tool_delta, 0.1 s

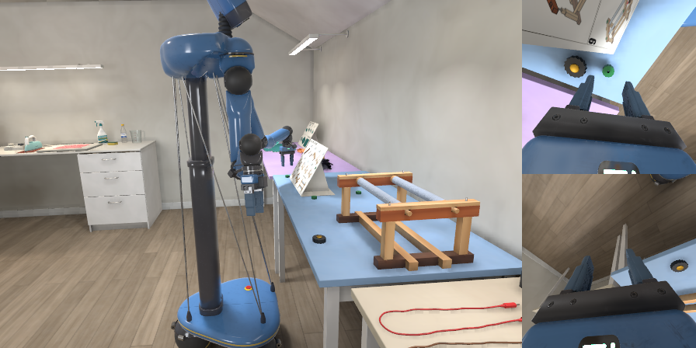R -31 375 1063, 4 98 -21, 39 18 90, 60. L 165 458 2220, 0 100 0, -95 0 -32, 52. Base. Camera 1371, -1 23 97, 100 3 0

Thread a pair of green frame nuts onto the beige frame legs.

R500500500 L500500505 B500500500
